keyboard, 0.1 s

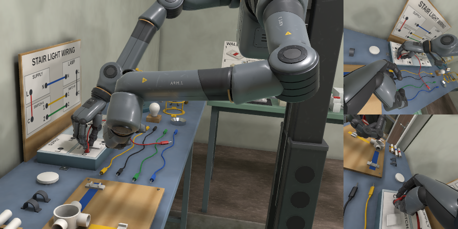R -228 446 1094, -3 100 0, -64 -2 -77, 0, tips 19 38 123, 25 62 125, 6 48 122, -14 42 57. L -82 362 973, 49 41 77, 84 -45 -29, 11, tips 18 -27 108, 26 -65 109, 6 -44 75, -13 -40 67. Base. Camera 1366, 2 30 95, 100 -6 0

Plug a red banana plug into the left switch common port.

R> d1 r12 z24 thumb -1 -9 0 index 0 7 -1 middle 0 13 0 ring 0 0 3 L> a1
